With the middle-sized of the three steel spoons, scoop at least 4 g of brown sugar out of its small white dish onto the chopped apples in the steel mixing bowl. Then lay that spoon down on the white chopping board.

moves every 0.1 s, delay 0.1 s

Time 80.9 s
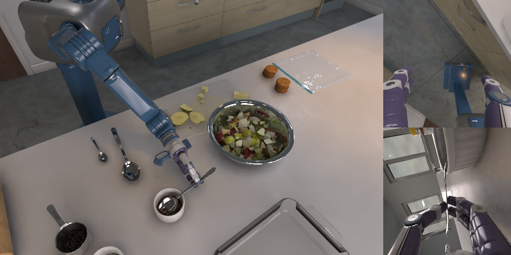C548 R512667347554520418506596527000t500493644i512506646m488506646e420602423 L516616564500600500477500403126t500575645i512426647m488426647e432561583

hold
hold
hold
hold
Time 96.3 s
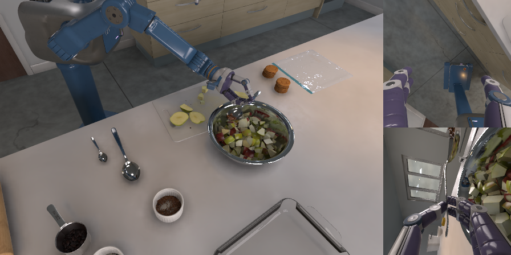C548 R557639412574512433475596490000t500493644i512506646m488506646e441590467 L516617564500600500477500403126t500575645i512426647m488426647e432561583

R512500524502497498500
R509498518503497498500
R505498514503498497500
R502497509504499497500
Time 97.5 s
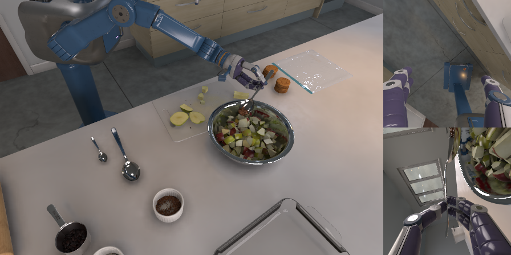C548 R567632422577515438501597525000t500493644i512506646m488506646e443592473 L516616564500600500477500403126t500575645i512426647m488426647e432561583

R490487490515503488500
R489487488514504489500
R488487488514504489500
R488486488514503488500
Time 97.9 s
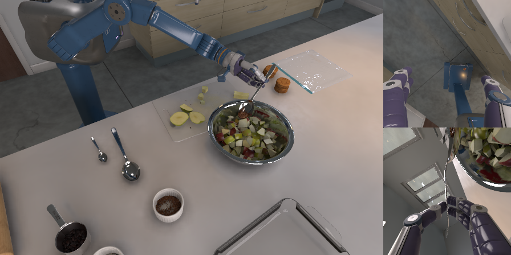C548 R565627418576515437519587545000t500493644i512506646m488506646e441589471 L516616564500600500477500403126t500575645i512426647m488426647e432561583

R487486487514503487500
R486486487514503488500
R485488487514504488500
R484488487514504487500
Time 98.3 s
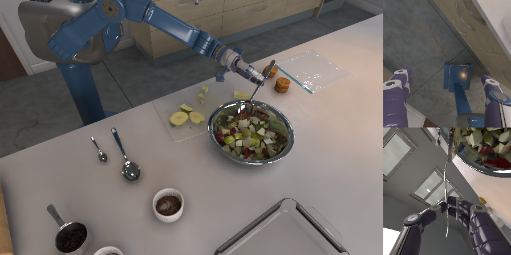C548 R562621412577515437536571561000t500493644i512506646m488506646e437585467 L516617564500600500477500403126t500575645i512426647m488426647e432561583

R484490487513503487500
R483491486513503487500
R482493486513504486500
R481495486513504486500
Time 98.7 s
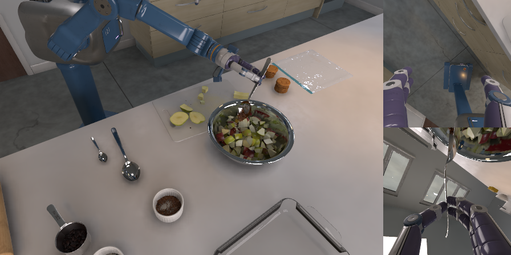C548 R557617407576513437551548571000t500493644i512506646m488506646e433581464 L516617564500600500477500403126t500575645i512426647m488426647e432561583

R482497486513503487500
R483498487512503487500
R484499489511503488500
R486500491509502490500
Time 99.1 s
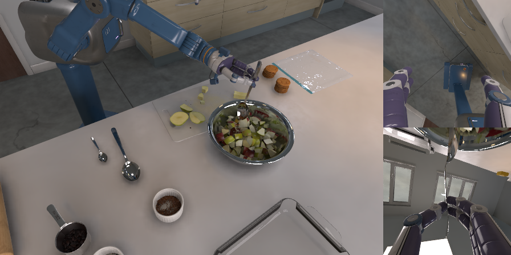C548 R551615401575510435562522575000t500493644i512506646m488506646e429578460 L516616564500600500477500403126t500575645i512426647m488426647e432561583

R487500492508502491500
R490501495506502494500
R493501497503501496500
R495500498501501498500
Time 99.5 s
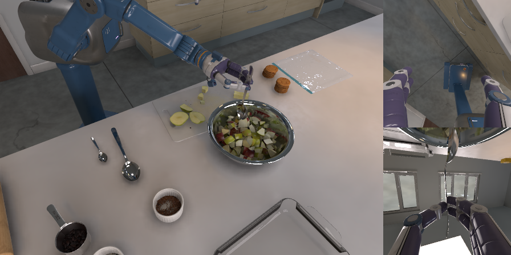C548 R547615398575508434565506575000t500493644i512506646m488506646e426577457 L516616564500600500477500403126t500575645i512426647m488426647e432561583

hold
hold
R496499501
R496499501500500500500
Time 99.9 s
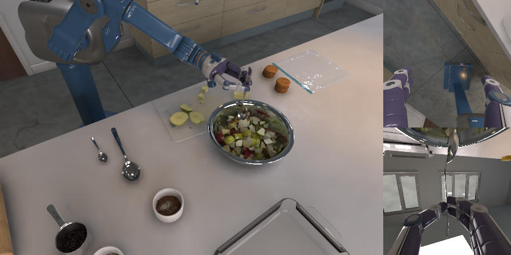C548 R546616397575507434566503575000t500493644i512506646m488506646e426577457 L516617564500600500477500403126t500575645i512426647m488426647e432561583

hold
hold
hold
hold
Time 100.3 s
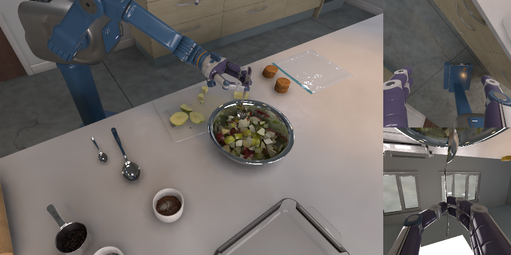C548 R546615397575507434566503575000t500493644i512506646m488506646e426577457 L516616564500600500477500403126t500575645i512426647m488426647e432561583

R494498495501501499500
R491497491501502499500
R487497486501503499500
R484497481501503499500
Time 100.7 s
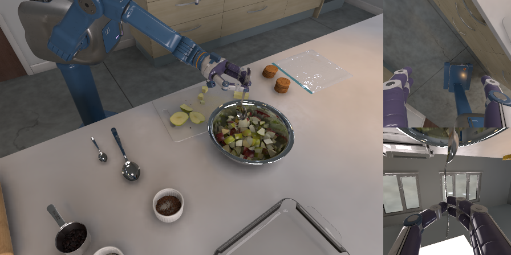C548 R545615395574507433567502574000t500493644i512506646m488506646e425577456 L516617564500600500477500403126t500575645i512426647m488426647e432561583

R482497477500504499500
R480498475499505500500
R477498471498507502500
R473498466497508504500
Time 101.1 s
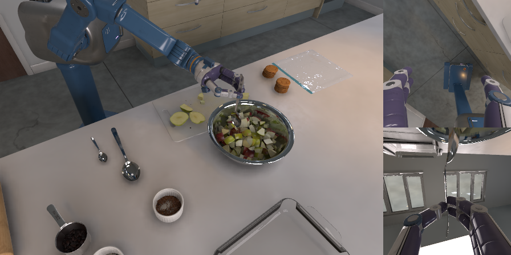C548 R538614386570507429571501571000t500493644i512506646m488506646e421576450 L516616564500600500477500403126t500575645i512426647m488426647e432561583

R469498461496508506500
R466498458496508507500
R465499456496509507500
R465499456496509508500
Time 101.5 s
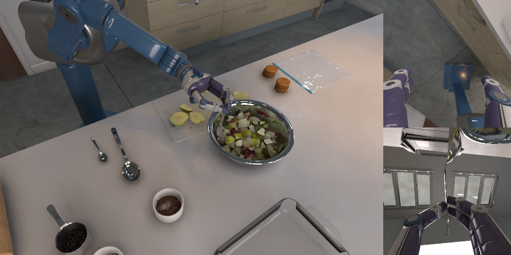C548 R527614370562508422578511562000t500493644i512506646m488506646e415577441 L516617564500600500477500403126t500575645i512426647m488426647e432561583

R467499458496509508500
R469499461496508507500
R471501465497508506500
R475504471498507504500
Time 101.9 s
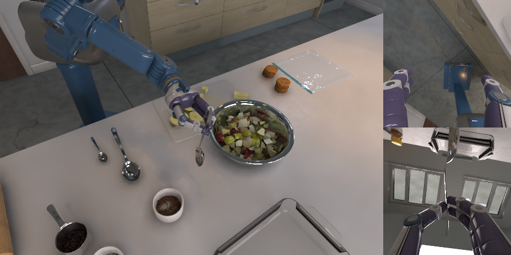C548 R515614354552510415582521553000t500493644i512506646m488506646e408580431 L516616564500600500477500403126t500575645i512426647m488426647e432561583

R477512475499506503500
R478520477499505503500
R480526479499505503500t500528483m500474484
R482528481499504503500
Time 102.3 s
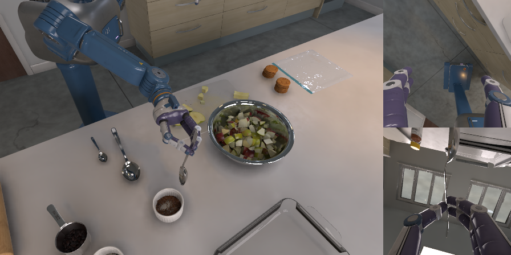C548 R505619340543511411585529545000t500493644i512506646m488506646e405585425 L516617564500600500477500403126t500575645i512426647m488426647e432561583

R485525486499503502500
R488517492499503501500
R491508496
hold
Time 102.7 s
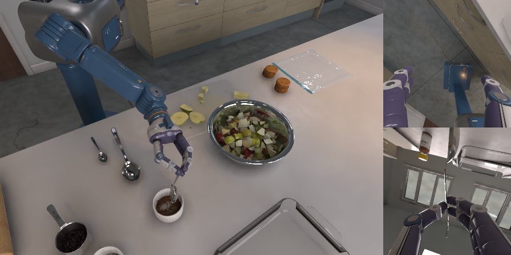C548 R500630334539511409586531540000t500492645i512506646m488506646e406590421 L516616564500600500477500403126t500575645i512426647m488426647e432561583

hold
hold
R496499500
hold
R496501500
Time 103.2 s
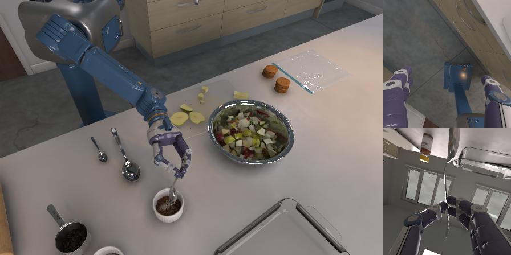C548 R500631333539511408586532540000t500492645i512506646m488506646e406591421 L516616564500600500477500403126t500575645i512426647m488426647e432561583

R496504500
R497509500
R498515500
R499517500
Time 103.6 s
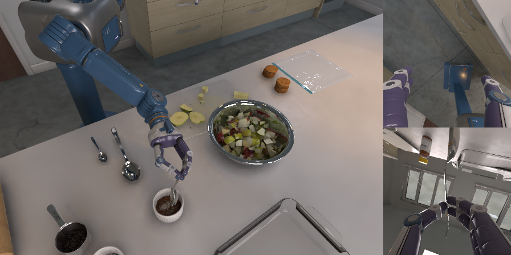C548 R501634334539511408586532540000t500492645i512506646m488506646e408592421 L516616564500600500477500403126t500575645i512426647m488426647e432561583

R499518500
R497515500
R496511500
R495507500
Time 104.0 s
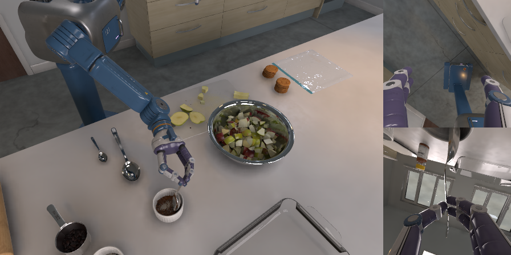C548 R502641334539511408586531540000t500492645i512506646m488506646e411595421 L516617564500600500477500403126t500575645i512426647m488426647e432561583

R495505500
R495503500500500501500
R495502500500500502500
R497502500499499505500
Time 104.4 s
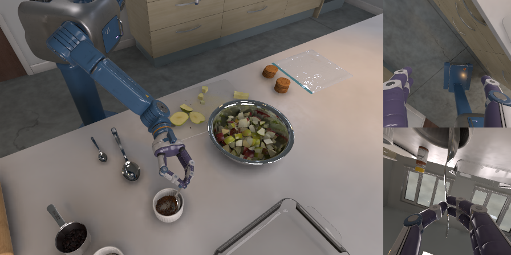C548 R502644334539511409586532540000t500492645i512506646m488506646e412596421 L516617564500600500477500403126t500575645i512426647m488426647e432561583

R501503501498498509500
R505504503496497513500
R508506505496496515500
R507506505496496515500
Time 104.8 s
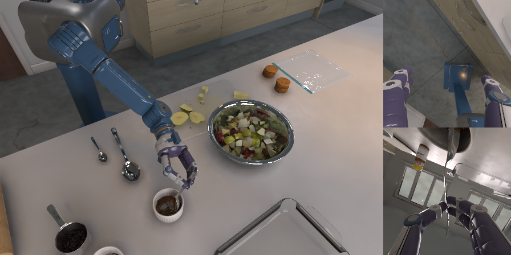C548 R505646335541513410578546542000t500492645i512506646m488506646e414597422 L516616564500600500477500403126t500575645i512426647m488426647e432561583

R505507504496496514500
R504507503497496513500
R503507503497496512500
R501506503497497511500
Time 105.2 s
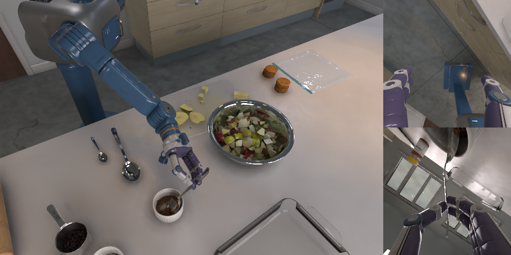C548 R510650336543517412564563544000t500492645i512506646m488506646e418598423 L516616564500600500477500403126t500575645i512426647m488426647e432561583

R499505503498497509500
R497504502499498507500
R494502500499499505500
R492501499499499503500
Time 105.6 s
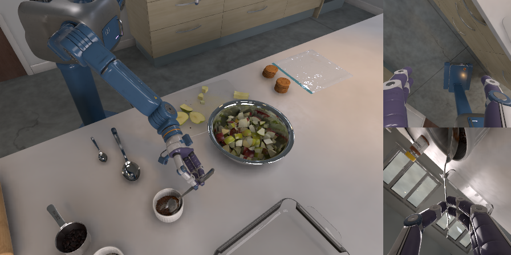C548 R511652338545520413554571544000t500492645i512506646m488506646e419599424 L516617564500600500477500403126t500575645i512426647m488426647e432561583

R491501498499499503500
R490501498
R490500498500500502500
R491500499499500502500
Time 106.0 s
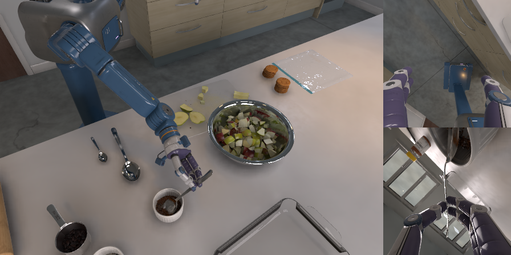C548 R509653337545521413551574545000t500492645i512506646m488506646e417599423 L516616564500600500477500403126t500575645i512426647m488426647e432561583

R491501499499500502500
R493502499499500503500
R495502500499500504500
R497504502498499506500
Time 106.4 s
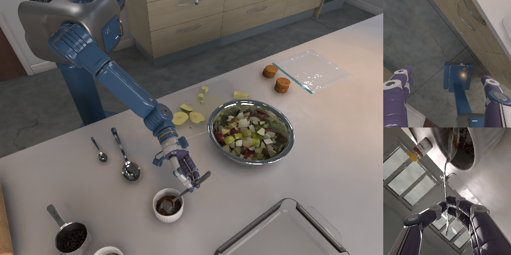C548 R508654337545522414547576544000t500492645i512506646m488506646e416599422 L516616564500600500477500403126t500575645i512426647m488426647e432561583

R499507503496498509500
R500509504495498510500
R501509505495498510500
R501507505496498510500
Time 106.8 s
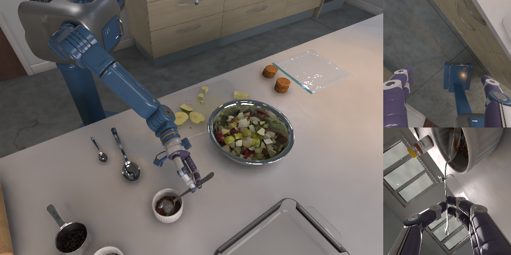C548 R510657338545523414536584541000t500492645i512506646m488506646e418600423 L516617564500600500477500403126t500575645i512426647m488426647e432561583

R500506504496498509500
R499503504496498508500
R498501504496498508500
R498500504496498509500
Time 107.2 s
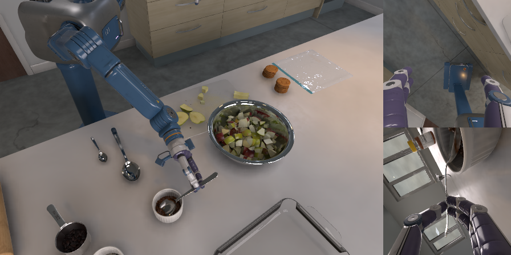C548 R512660340545524414523590537000t500492645i512506646m488506646e421601424 L516617564500600500477500403126t500575645i512426647m488426647e432561583

R499499505495498509500
R500500506495498510500
R500502507494498512500
R499503508493497513500
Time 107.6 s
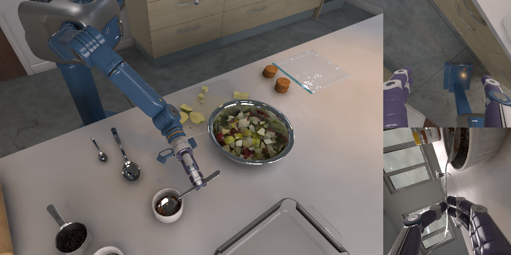C548 R514661343545524414509595531000t500492645i512506646m488506646e423601426 L516616564500600500477500403126t500575645i512426647m488426647e432561583

R499504509492496514500
R498502509491496514500
R497500509491496514500
R496497509490496513500
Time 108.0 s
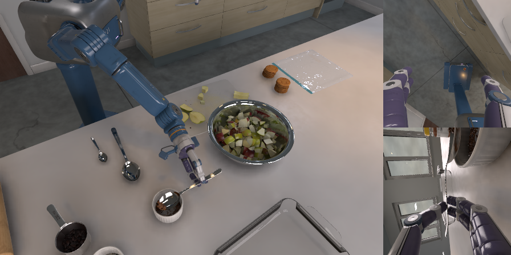C548 R515663347545523414487597519000t500492645i512506646m488506646e425601428 L516617564500600500477500403126t500575645i512426647m488426647e432561583

R495494509489496512500
R494492509488496512500
R493491508488496511500
R493491507490496508500
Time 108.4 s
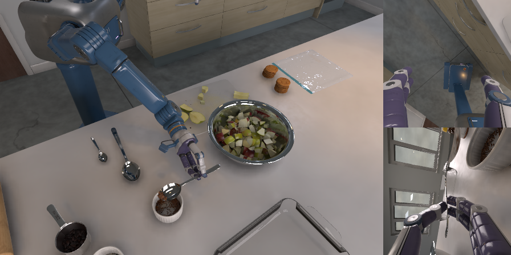C548 R515660351547517414469595502000t500492645i512506646m488506646e425599428 L516617564500600500477500403126t500575645i512426647m488426647e432561583

R493493504493497505500
R494495502495499503500
hold
hold
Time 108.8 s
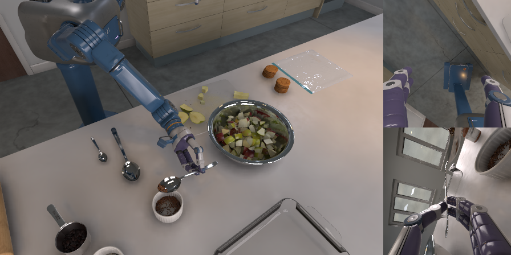C548 R514658353549513414463592492000t500492645i512506646m488506646e423598428 L516616564500600500477500403126t500575645i512426647m488426647e432561583

R497498499500500500500
hold
hold
hold
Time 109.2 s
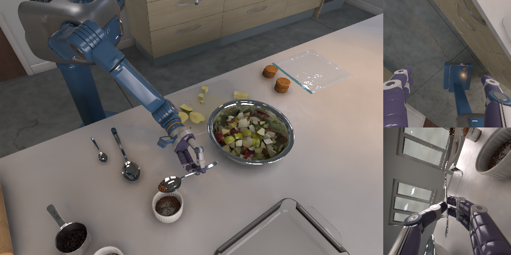C548 R514658353550513414463592492000t500492645i512506646m488506646e423598428 L516617564500600500477500403126t500575645i512426647m488426647e432561583

R496499500
hold
hold
hold
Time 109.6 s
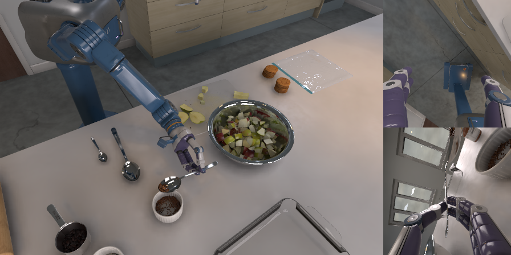C548 R514658353550513414463592492000t500492645i512506646m488506646e423598428 L516617564500600500477500403126t500575645i512426647m488426647e432561583

hold
hold
R499491503t500529482i500475485m500475485
R502483508500499500500
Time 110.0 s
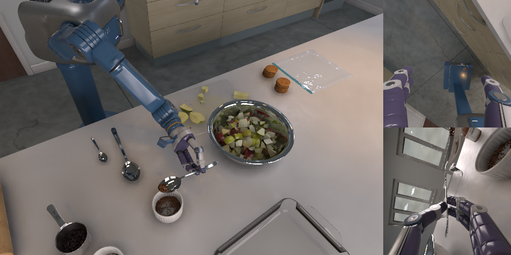C548 R514658353550513414463592492000t500492645i512506646m488506646e423598428 L516616564500600500477500403126t500575645i512426647m488426647e432561583

R507473515500498499500
R511467520501497498500
R514466524501497498500
R515469526501497498500
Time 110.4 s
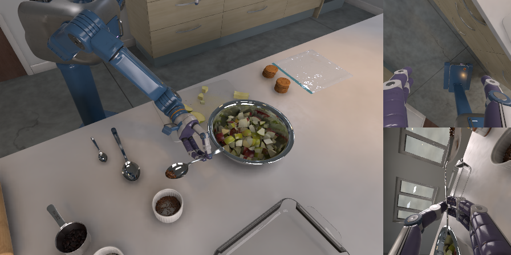C548 R518649358553512416464593492000t500492645i512506646m488506646e422592432 L516616564500600500477500403126t500575645i512426647m488426647e432561583

R516480526501496498500
R516488525501496498500
R517494527501496499500
R518497530501495499500
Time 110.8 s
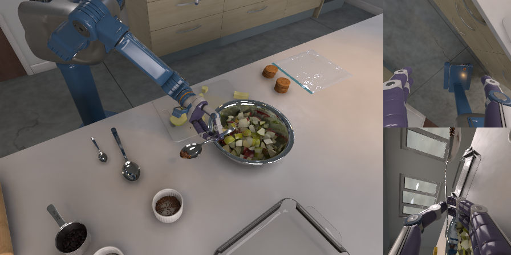C548 R528639371558512419468594491000t500492645i512506646m488506646e424586440 L516616564500600500477500403126t500575645i512426647m488426647e432561583

R520498533501495498500
R522498535501495498500
R523499537501495499500
R524500538501494499500
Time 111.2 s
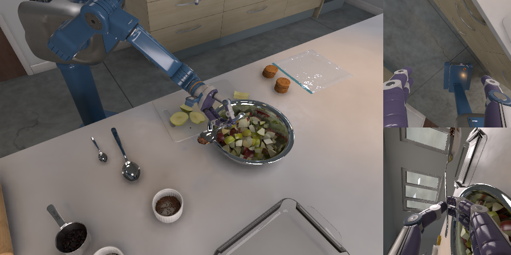C548 R538639386564512424471595491000t500492645i512506646m488506646e430586449 L516616564500600500477500403126t500575645i512426647m488426647e432561583

R523500538501494499500
R523499539501494498500
R522500537501495498500
R521500536501495498500
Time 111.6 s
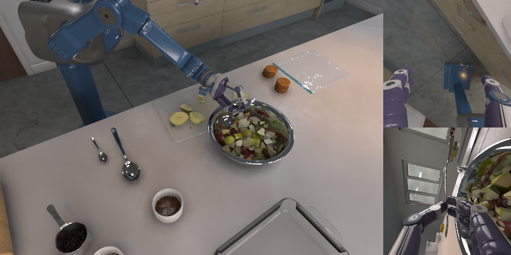C548 R550639402570512430474596490000t500492645i512506646m488506646e437588460 L516616564500600500477500403126t500575645i512426647m488426647e432561583

R520500534501495498500
R518500530502495499500
R515500527502495499500
R512499524502496498500
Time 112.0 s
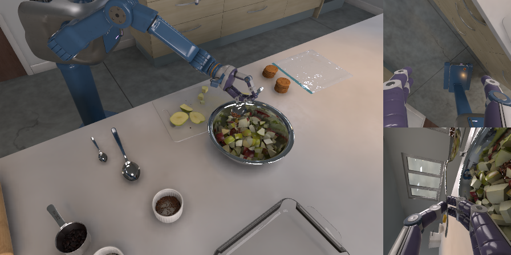C548 R560640416575512435476597491000t500492645i512506646m488506646e442591469 L516617564500600500477500403126t500575645i512426647m488426647e432561583

R509499519503498497500
R506498515503498497500
R502497510504499497500
R500495505506500496500
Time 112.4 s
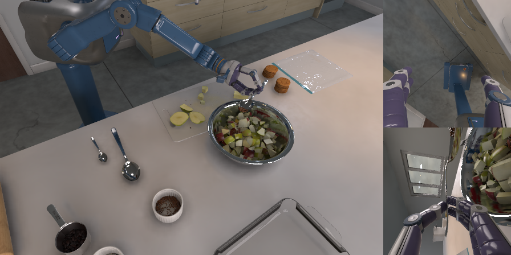C548 R565639424578512438481598494000t500492645i512506646m488506646e444594473 L516617564500600500477500403126t500575645i512426647m488426647e432561583

R498492501510501494500
R498489499512502492500
R497487496514503490500
R496487495515503489500
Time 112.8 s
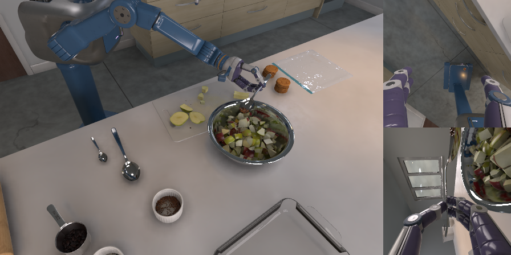C548 R567636424578513438491599510000t500492645i512506646m488506646e444594474 L516616564500600500477500403126t500575645i512426647m488426647e432561583

R494486493516504489500
R493486492515504489500
R492486491515503489500
R491486489515503488500
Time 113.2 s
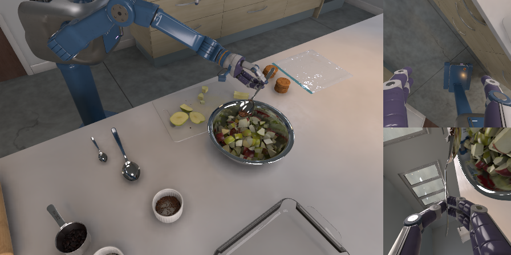C548 R566630421577515438508594532000t500492645i512506646m488506646e443592473 L516617564500600500477500403126t500575645i512426647m488426647e432561583

R489487488515504488500
R488487488514504488500
R487486488514503488500
R487487488514503488500
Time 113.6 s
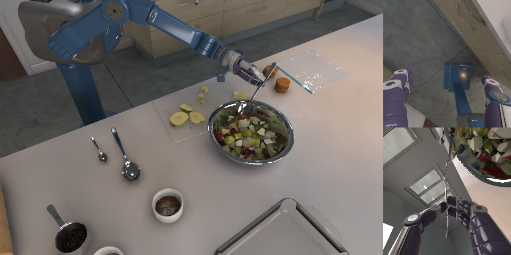C548 R564625416576515437526582551000t500492645i512506646m488506646e440588470 L516617564500600500477500403126t500575645i512426647m488426647e432561583

R486486487514503488500
R485488487514503488500
R484488486514504487500
R484490486513504487500
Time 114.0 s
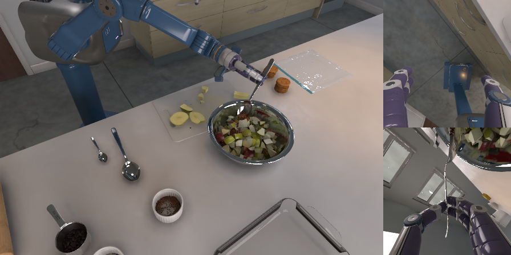C548 R560619410576514437542563566000t500492645i512506646m488506646e436584466 L516617564500600500477500403126t500575645i512426647m488426647e432561583

R483491486513504486500
R483493486513503487500
R482495486513503487500
R481497487513503486500
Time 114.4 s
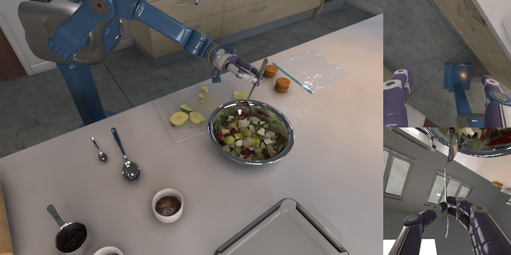C548 R555616404576512436556539573000t500492645i512506646m488506646e432581463 L516617564500600500477500403126t500575645i512426647m488426647e432561583

R482498488512503487500
R484499488511503488500
R486500490510503489500
R487501492508502491500
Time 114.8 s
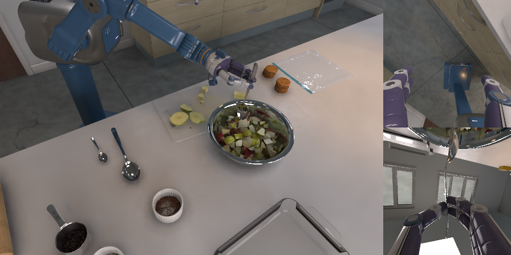C548 R549615399575509435564514576000t500492645i512506646m488506646e428578459 L516616564500600500477500403126t500575645i512426647m488426647e432561583

R490500495505502494500
R493500497503501496500
R495500499
hold
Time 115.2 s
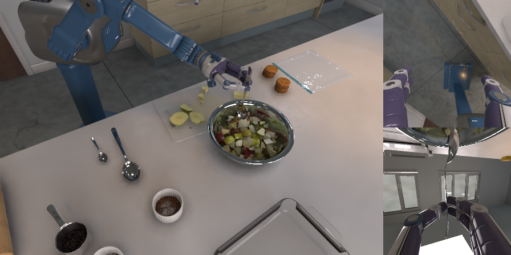C548 R546615397575507434566503575000t500492645i512506646m488506646e426577457 L516616564500600500477500403126t500575645i512426647m488426647e432561583

hold
hold
hold
hold
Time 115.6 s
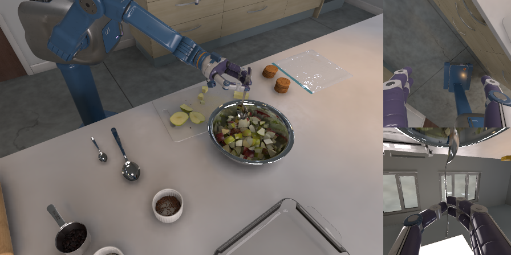C548 R546616397575507434566503575000t500492645i512506646m488506646e426577457 L516617564500600500477500403126t500575645i512426647m488426647e432561583

R496499499502501499500
R495499499504502498500
R494500498506503497500
R493501497508504496500
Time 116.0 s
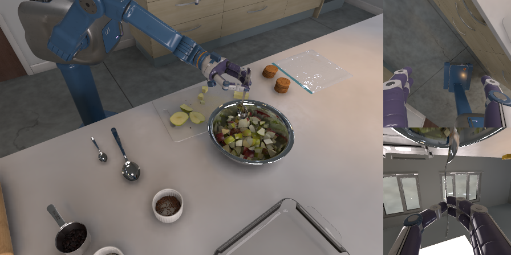C548 R546616397574508433567499574000t500492645i512506646m488506646e426577457 L516617564500600500477500403126t500575645i512426647m488426647e432561583

R492501497511506494500
R491502497513507492500t500529481m500475486
R490503497514507492500
R490503497514507492500
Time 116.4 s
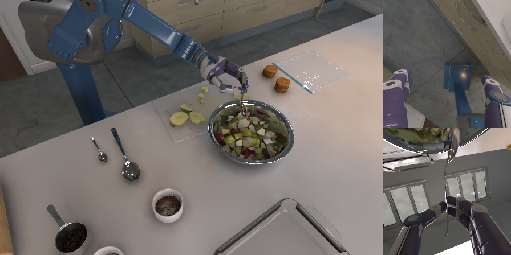C548 R543617395569513429572480567000t500492645i512506646m488506646e426577458 L516617564500600500477500403126t500575645i512426647m488426647e432561583

R491503498514508492500
R491504499514508492500
R491504500514507492500
R491504500514507492500
